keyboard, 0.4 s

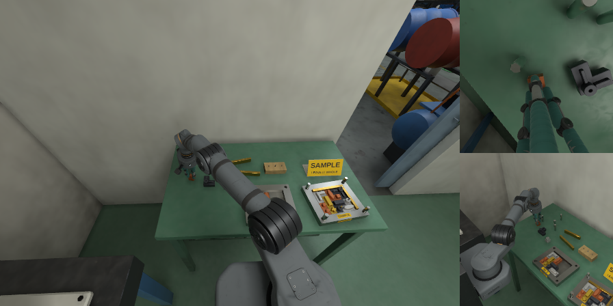R -217 834 637, -7 99 11, 95 3 30, 22. Base. Camera 1695, 0 72 70, 100 0 0

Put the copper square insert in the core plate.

> d2 r41 s1 x12
